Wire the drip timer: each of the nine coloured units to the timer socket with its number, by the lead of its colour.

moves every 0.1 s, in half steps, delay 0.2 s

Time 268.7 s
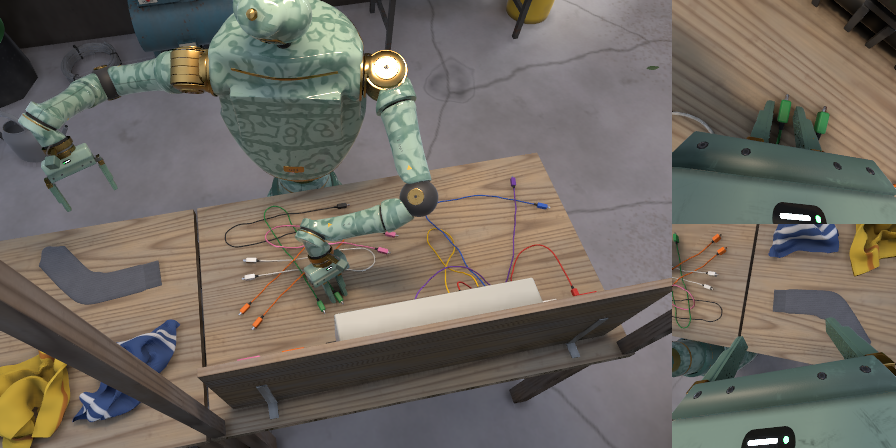C560 R345767419528585456415500447110e340754507 L502830377532582452417500445027e550755412

hold
hold
hold
L493496510
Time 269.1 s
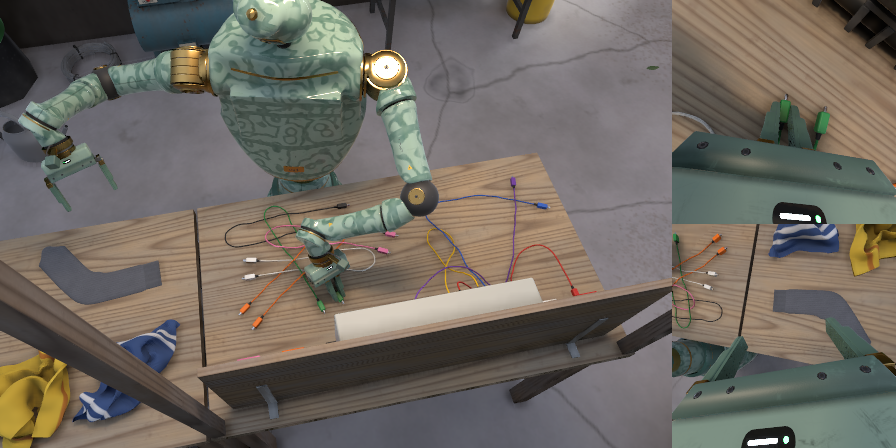C560 R345767419528585456415500447110e340754507 L503830377532582452417500445012e550755412

L485488521
L480466533
L482442534501500498500
L492422526499504497500
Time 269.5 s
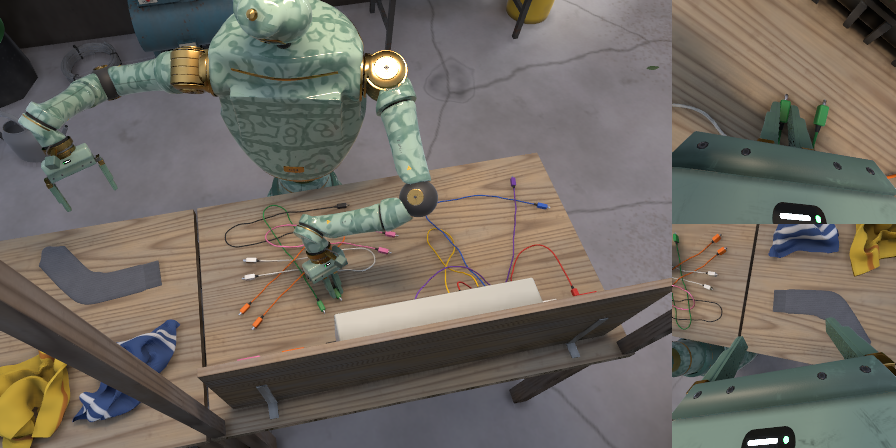C560 R345767419528585456415500447110e340754507 L500827381531582452417499445012e550755412

L500408517498508496500e525508512
L513412509496508495500e540550534
L525432503496506495500e535560541
L526442501496508495500e524572550
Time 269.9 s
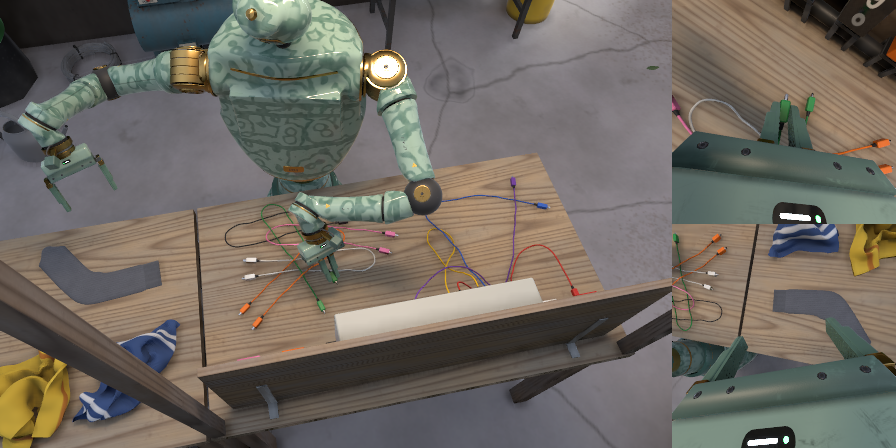C560 R345767419528585456416500447110e340754507 L499811385530581450414500448012e552752412

L527446499496508495500e512588564
L544442499495508497500e531540540
L572430498493510495500e572458508
L594428494496512495500e605410506
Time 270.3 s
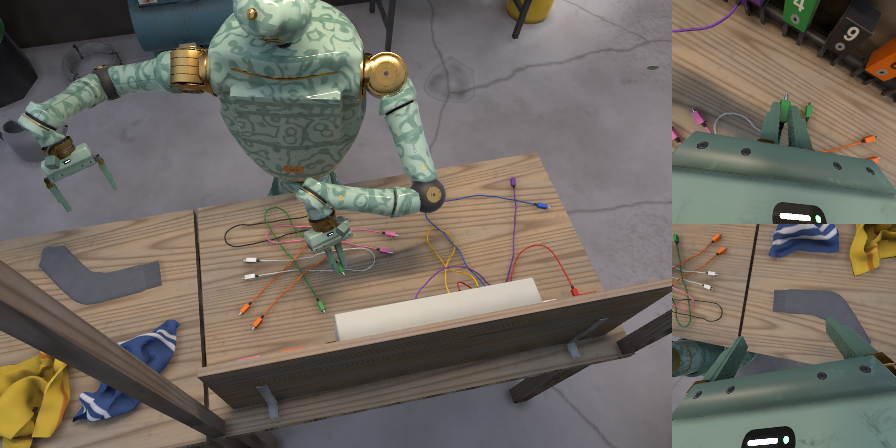C560 R345767419528585456416500447110e340753507 L504798385529580447411501454012e558768422

L607438488501514498500e617410534
L614446481502514501500e616430565
L613454476502514501500e604452585
L615458470502514501500e590456595
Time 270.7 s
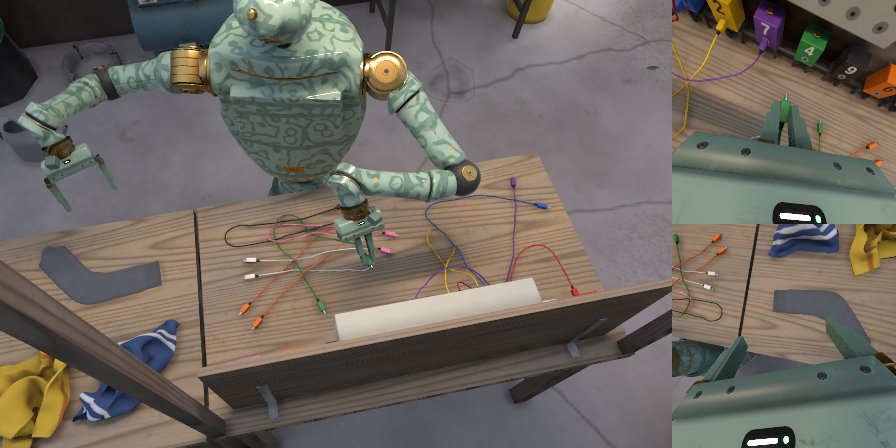C560 R345767419528585456416500446110e340754507 L527783383524578442407501464012e583752430

L616464468503514502500
L611476462505514503500
L597496447505514503500
L571514442505512503500
